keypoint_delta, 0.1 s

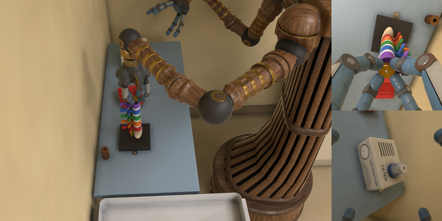R -23 1129 1794, -70 50 -51, -65 -16 74, 195, tips 0 -110 179, 109 0 179, 0 109 179, -109 0 179. L -130 1072 1149, 0 100 1, -49 1 -87, 23, tips 0 21 178, 21 0 178, -1 -21 179, -21 0 178. Base. Camera 1328, 0 71 71, 100 0 0

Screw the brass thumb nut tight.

R500500500t500500500i500500500m500500500r500500500 L500499500498500520501500480t500493496i492502496m503513493r510499495 B500500500
